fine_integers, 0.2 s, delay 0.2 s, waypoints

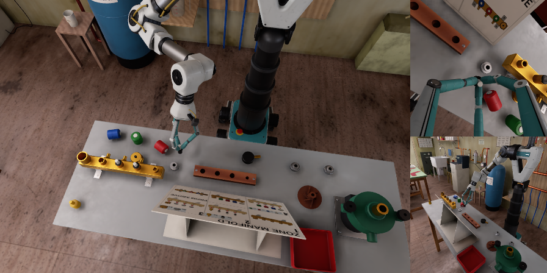R 456 -282 79, 41 -7 -91, 13 -98 14, 6, tips 0 -8 198, 9 5 198, -8 5 198. Base. Camera 825 -108 947, -44 -9 -89, -18 98 -2
45620,-28237,7946,29582,2381,6307,597,0,-842,19823,907,529,19847,-797,463,19840,0,0,0

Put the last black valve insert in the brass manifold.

46041,-38572,11875,29300,1053,6210,464,0,539,19324,-898,-584,19056,949,-556,19033,1,65,1
